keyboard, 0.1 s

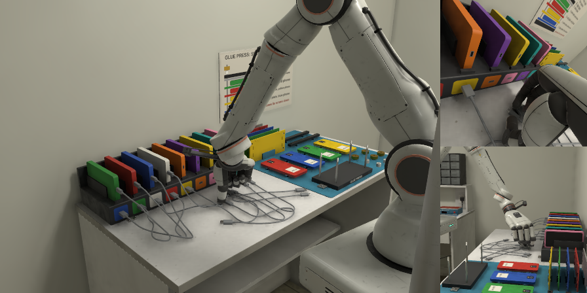R 0 569 1142, -9 98 15, 18 -13 97, 7, tips 24 47 155, 25 87 157, 9 62 105, -14 57 94, -30 55 85. Base. Camera 572, -1 34 94, 100 2 0

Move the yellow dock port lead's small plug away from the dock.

> r1 x1 thumb 0 1 0 index 1 -3 -2
